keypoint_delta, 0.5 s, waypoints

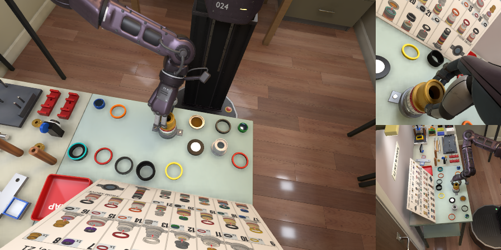R -21 532 292, 1 100 0, -45 1 -89, 36, tips 10 14 104, 20 63 105, 5 63 105, -9 36 47, -18 35 43. Base. Camera 621, 7 89 45, 100 -8 0

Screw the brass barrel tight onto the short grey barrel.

R500499501507501472489500527t508511499i499494499m500495499r500500500l501499501 B500500500
